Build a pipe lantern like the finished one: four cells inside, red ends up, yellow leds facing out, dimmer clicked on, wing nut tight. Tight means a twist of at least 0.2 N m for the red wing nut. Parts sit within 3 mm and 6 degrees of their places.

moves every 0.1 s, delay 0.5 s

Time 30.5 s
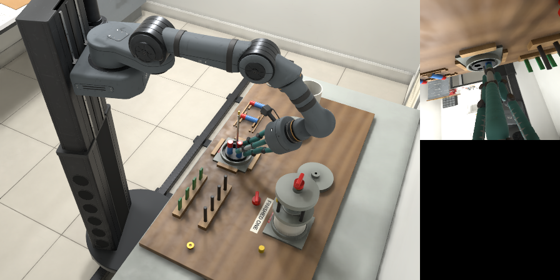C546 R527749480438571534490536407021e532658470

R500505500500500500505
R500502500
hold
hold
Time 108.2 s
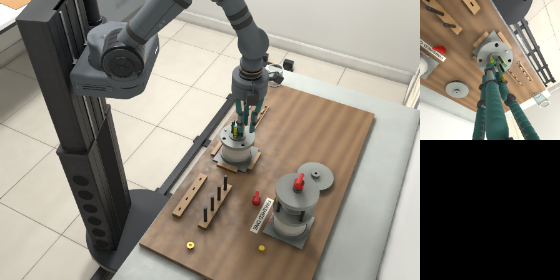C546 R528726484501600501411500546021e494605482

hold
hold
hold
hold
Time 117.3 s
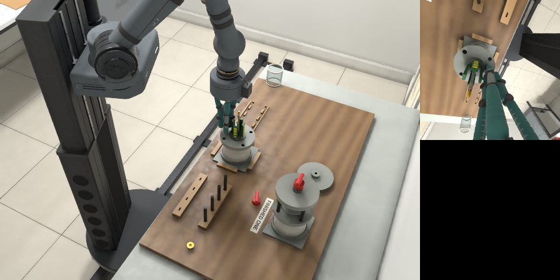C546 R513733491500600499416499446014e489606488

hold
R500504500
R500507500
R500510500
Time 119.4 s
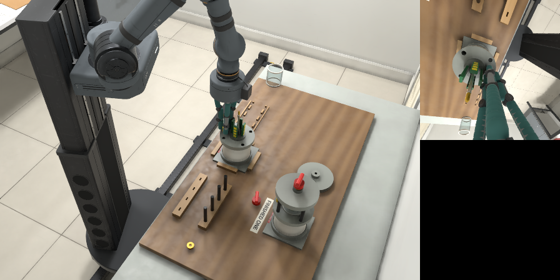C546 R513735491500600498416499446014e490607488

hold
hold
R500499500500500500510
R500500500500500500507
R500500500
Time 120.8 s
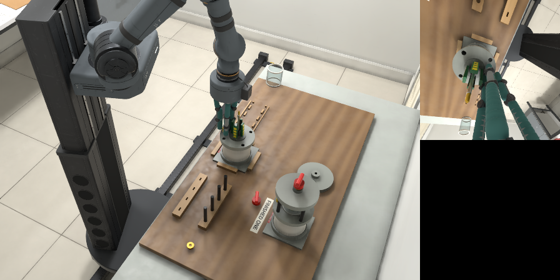C546 R513735491500600498416499446022e491607488

R497484510
R494488519500500500540
R492491533500500500540
R492493544500500500540
R493496549500500500540
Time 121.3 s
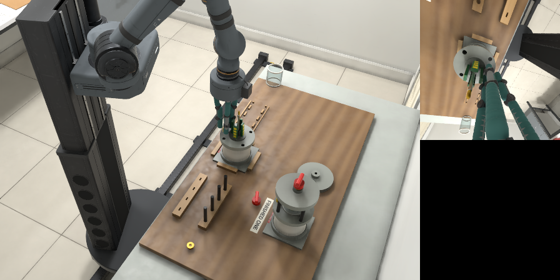C546 R513732492500600498416499446021e490606488

R497498551501501500538
R501499551
R504500551
R509500551
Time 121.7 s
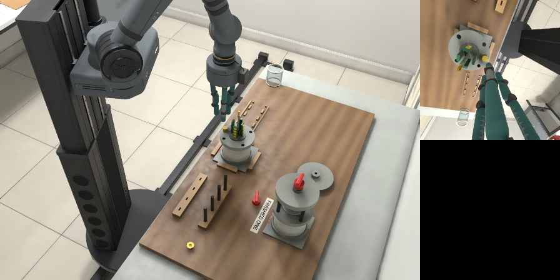C546 R511727503500600498416499446031e485602493

R513501550
R518502548e511515527
R522503546501500500500e514516526
R525503543
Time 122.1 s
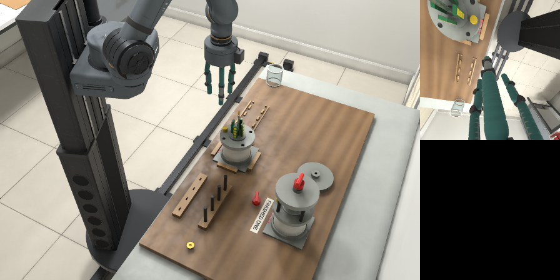C546 R510726525500600499415500447066e485601507

R529503541
R534504539501501499500
R537505536
R539505532
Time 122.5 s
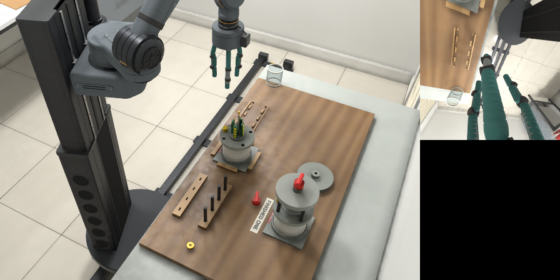C546 R517727547500600498415499447073e490606520

R542505529502500499500
R544507526
R545508522
R544509518
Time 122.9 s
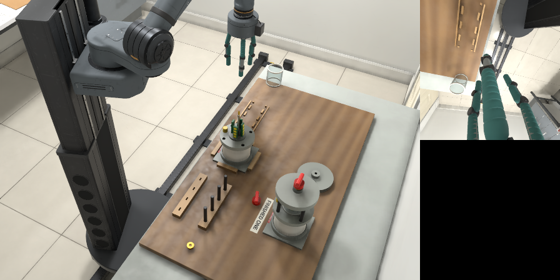C546 R531728565499600499415499448073e500614533

R539511514
R527514508
R515515503
R507516500
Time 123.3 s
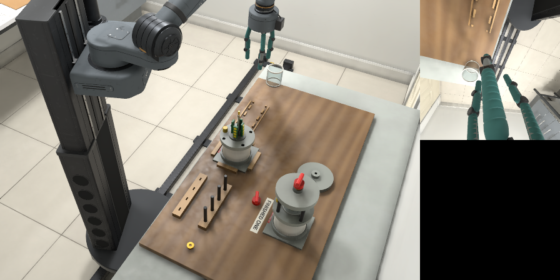C546 R549731577499600500415499448073e512623543

R503515499
R500509500
R500503500
hold
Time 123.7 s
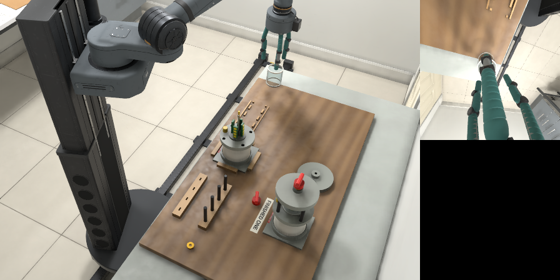C546 R564736582499600500415499448073e522635550

hold
hold
R500506500
R500511500
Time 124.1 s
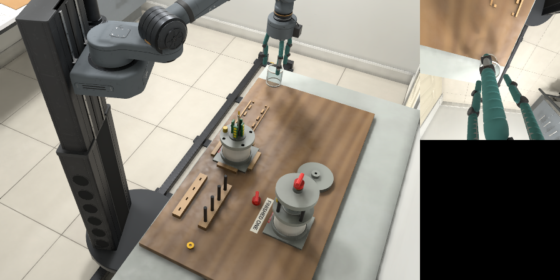C546 R565741582500600501415500448073e524639551

R500512500500501500500
R500510500
hold
R500501500
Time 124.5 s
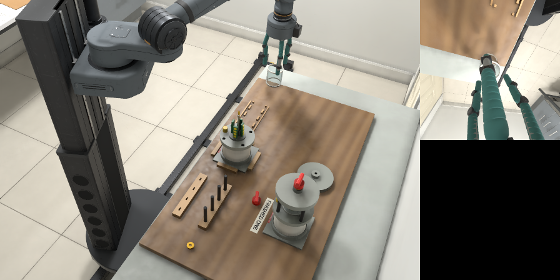C546 R565742582500600501415501448073e524639551

hold
R500500500500500500482
hold
hold
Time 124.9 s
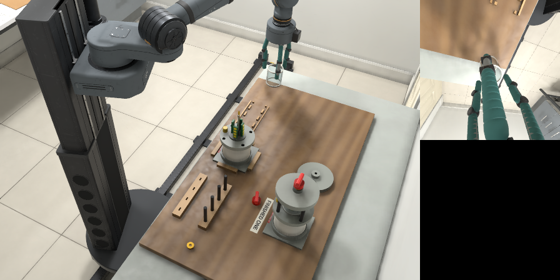C546 R565746582500600501414500449073e525642551

hold
hold
hold
hold
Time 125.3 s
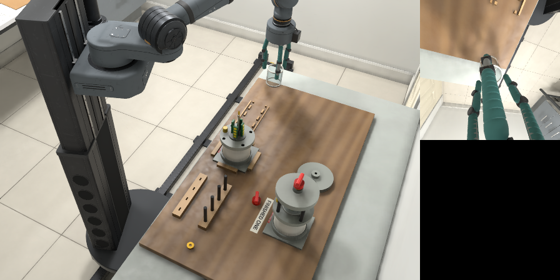C546 R565746582500600501414501449070e525642551

hold
R499491498
R498481494
R494475485
R490473476
R487470468
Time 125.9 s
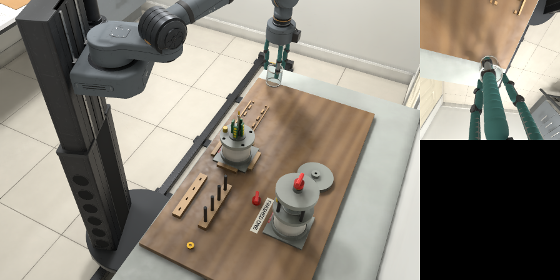C546 R565746582500600501414501448058e525642551

R484469463
R482470460499499501500e481470466
R482471459
R482472458
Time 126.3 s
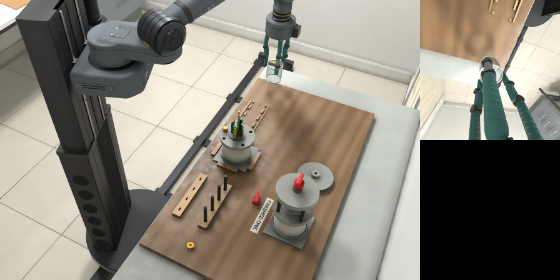C546 R563738578501600501414501448058e523636548

R482473457
R481475456
R481475456
R481476455500499501500
